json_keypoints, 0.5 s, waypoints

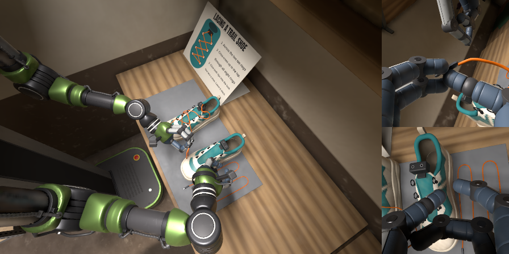R 499 -311 208, 63 21 -75, 3 -97 -24, 0, tips 0 -8 145, 12 17 147, -12 -21 97. L 455 -193 218, 58 -79 20, -21 -38 -90, 0, tips 0 6 128, 12 -5 131, -12 -3 130. Base. Camera 356 -367 800, 19 36 -91, 88 -47 0
{"right": {"points": [423.3, -335.9, 297.4, 498.4, -301.0, 209.9, 499.1, -320.4, 205.1], "thumb": [0.0, -7.9, 145.3], "index": [11.5, 17.3, 146.6], "middle": [-11.5, -21.5, 97.4]}, "left": {"points": [386.4, -98.3, 193.3, 453.3, -197.2, 208.7, 457.6, -189.5, 226.7], "thumb": [0.0, 6.1, 128.2], "index": [11.5, -5.4, 130.9], "middle": [-11.5, -3.0, 129.8]}, "base": [0.0, 0.0, 0.000]}

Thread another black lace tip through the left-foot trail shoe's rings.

{"right": {"points": [422.0, -249.5, 256.1, 483.3, -183.9, 175.9, 491.1, -201.4, 170.1], "thumb": [0.0, -7.8, 145.3], "index": [11.5, 17.8, 146.6], "middle": [-11.5, -22.0, 97.1]}, "left": {"points": [412.7, -76.4, 115.5, 506.5, -147.4, 141.2, 509.0, -135.6, 157.1], "thumb": [0.0, 5.0, 127.5], "index": [11.5, -2.8, 129.4], "middle": [-11.5, -1.6, 129.2]}, "base": [-0.1, 0.0, 0.000]}
